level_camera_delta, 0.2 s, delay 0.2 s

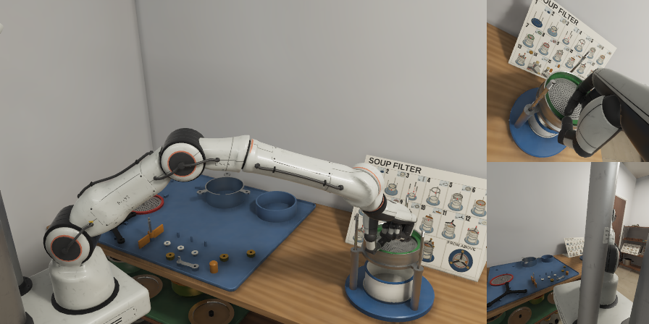R 334 849 1228, 0 100 2, 75 -2 66, 0, tips 24 51 155, 27 76 156, 9 64 89, -14 61 79, -31 59 72. Base. Camera 1036, -2 42 91, 100 4 0

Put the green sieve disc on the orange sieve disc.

R500500500500500500512t500489501i498512500m500498507r500497503l500497503 B500500500
